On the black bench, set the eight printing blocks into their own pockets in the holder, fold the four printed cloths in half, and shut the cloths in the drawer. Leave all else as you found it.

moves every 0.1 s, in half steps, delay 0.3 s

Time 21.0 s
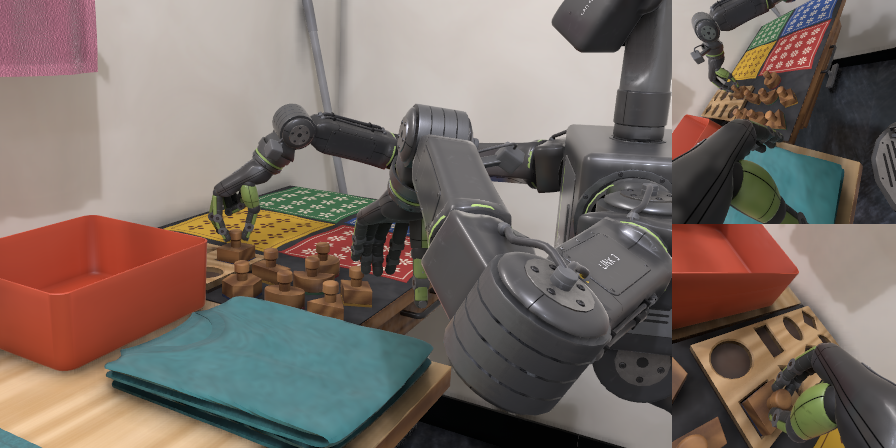C516 R457590560501600499400501508016t514530624i524560626m506562625r490543556l478542551e550560588 L523574459500600500529500404096t515512623i521394624m504394625r487393622l472396602e536548363

R502506500i498490497
R502506500t503518495
Rt503520494i498489496m500493497
R502498500t503523493i498487496m500492497
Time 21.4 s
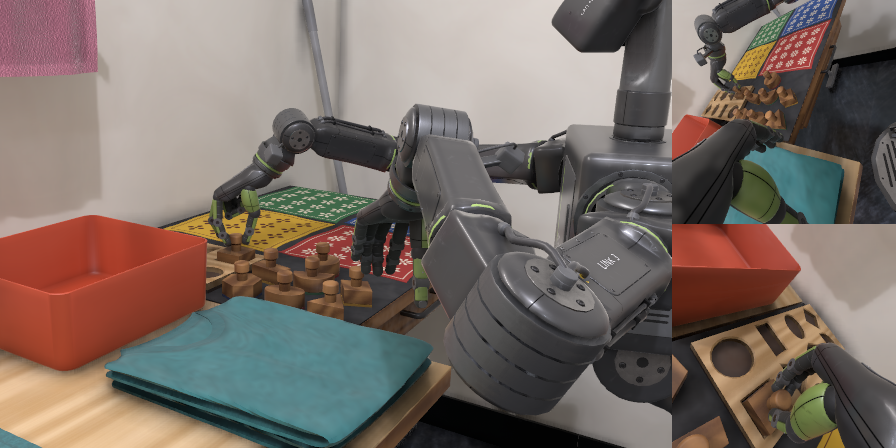C516 R457592560500600499400500508017t514529624i524560626m506562625r490543556l478542551e550561588 L523574459500600500529500404096t515512623i521394624m504394625r487393622l472396602e536548363

hold
Rt503522493
Rm499491496
hold
hold
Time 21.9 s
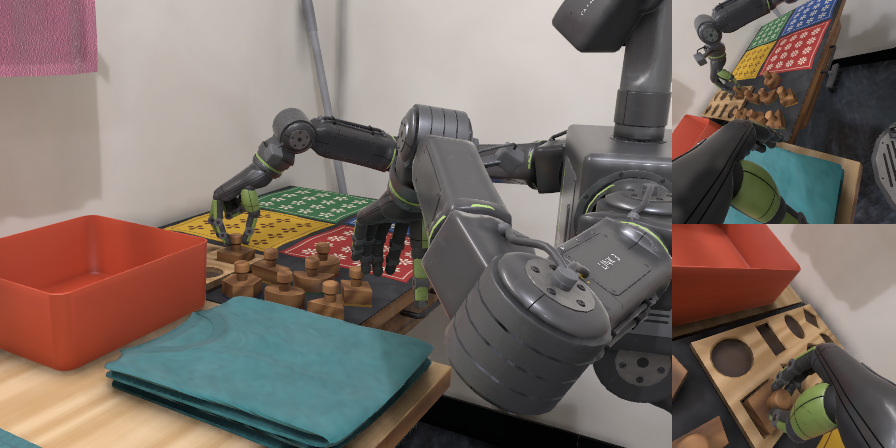C516 R457592560501600499400501508016t514530625i525560626m507562625r490543556l478542551e550561588 L523574459500600500529500404096t515512623i521394624m504394625r487393622l472396602e536548363

Rt502514496i498492497m500495498
Rt500502500i500499500m500499500
Rt500498500i500502500m500502500
Rt500496500i500504500m500504500
Rt501493499i499511499m500508500r500499501l500499501
Rt501485499i499520498m501517500r500499502
Rt501490500i499514499m500511500r500500505l501498505
Rr500499504l501499503
Ri499500500r500498507l501499506
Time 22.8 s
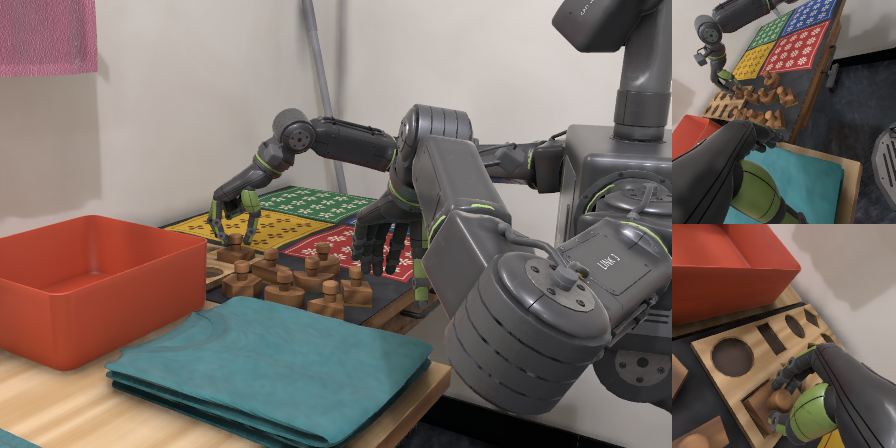C516 R457592560501600499400501508026t514525625i525565626m506567625r490543556l478542551e550561588 L523574459500600500529500404096t515512623i521394624m504394625r487393622l472396602e536548363

Rt500501500r500499505
Rr500500504l500499504
Rr500500502
hold
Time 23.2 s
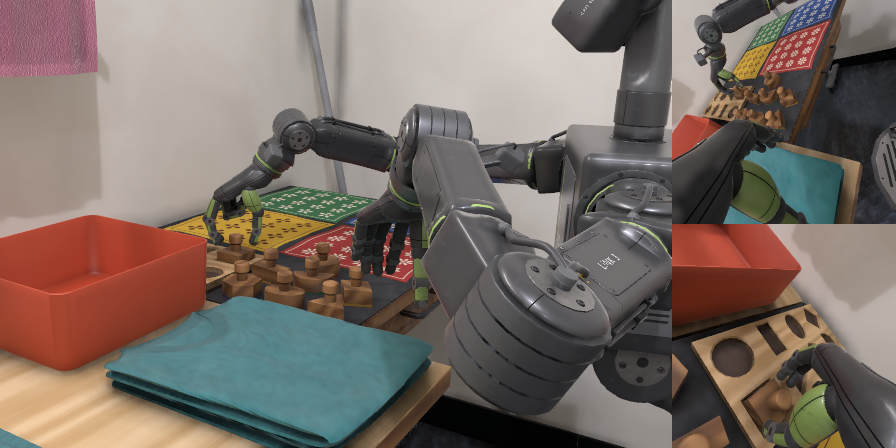C516 R457592560501600499400501508048t515515624i524579625m506578625r490541562l478540556e550561588 L523574459500600500529500404096t515512623i521394624m504394625r487393622l472396602e536548363

hold
R502482500
R504466500
R510450499
R521446496500498500500
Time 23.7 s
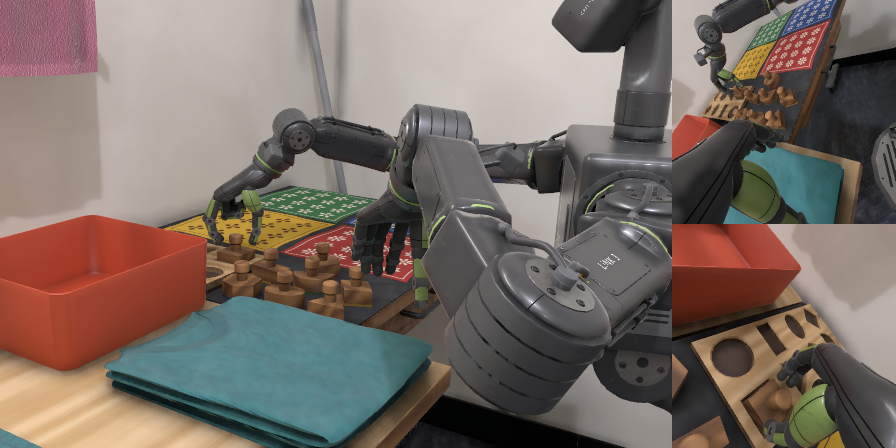C516 R457592560501600499400501508047t515516624i523578625m506578625r490540566l478539560e550561588 L523574459500600500529500404096t515512623i521394624m504394625r487393622l472396602e536548363

R543462495500496500500
R561482491500494500500
R572494490500492500500
R572496490500492500500
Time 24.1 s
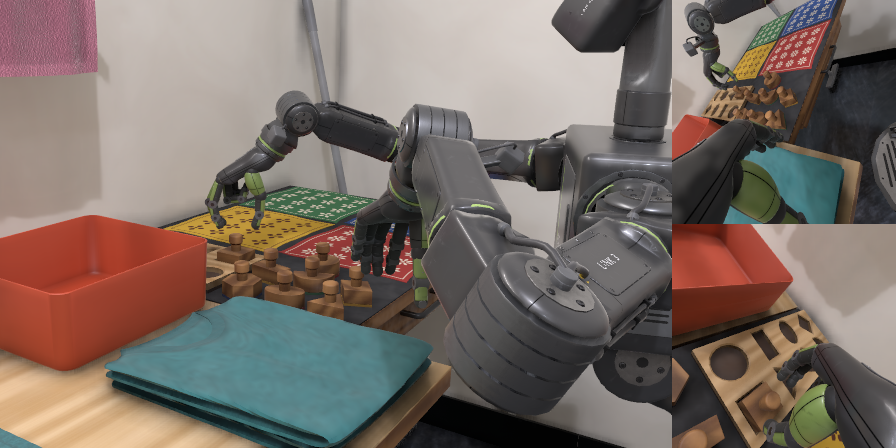C516 R459583560501600500400501507047t515516624i523578625m506578625r490540566l478539560e550557589 L523574459500600500529500404096t515512623i521394624m504394625r487393622l472396602e536548363

R572498490500492500500e544500534
R572498490500492500500
R574498491498494500500
R572500490498494498500
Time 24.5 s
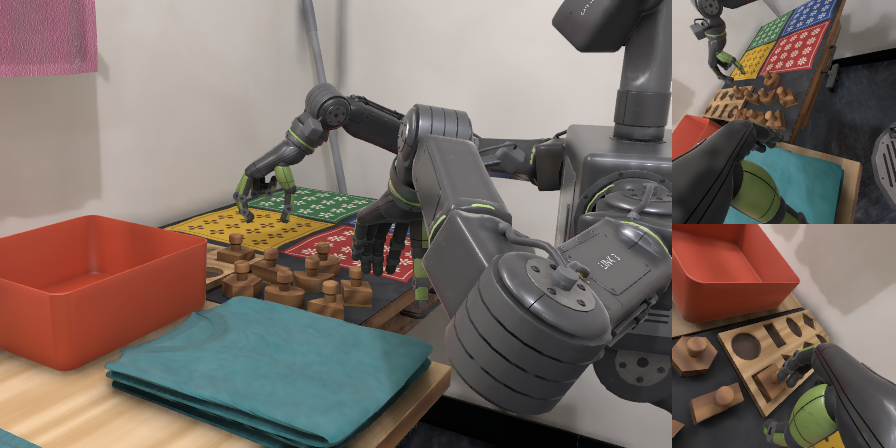C516 R473581558500600500400500502047t515516624i523578625m506578625r490540566l478539560e559558597 L523574459500600500529500404096t515512623i521394624m504394625r487393622l472396602e536548363

R564514489500494498500
R554530490500494500500
R533542496
R514546500
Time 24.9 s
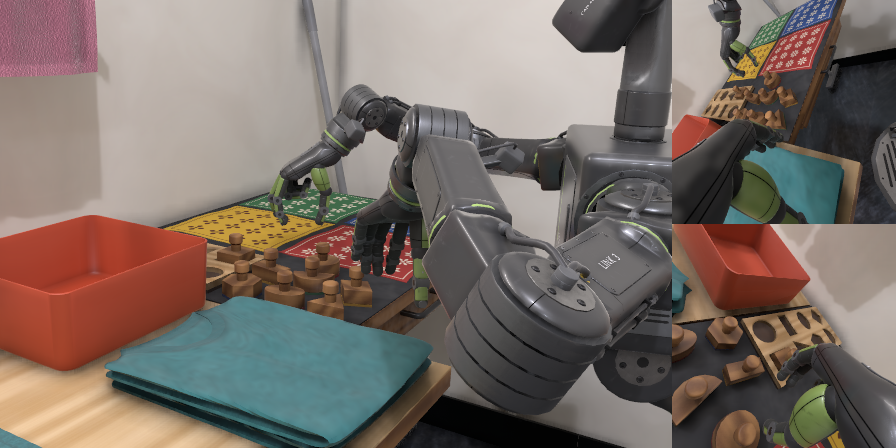C516 R489581556500600499400500497047t515516624i523578625m506578625r490540566l478539560e569559604 L523574459500600500529500404096t515512623i521394624m504394625r487393622l472396602e536548363

R502540498
R500530500
R500516500
hold
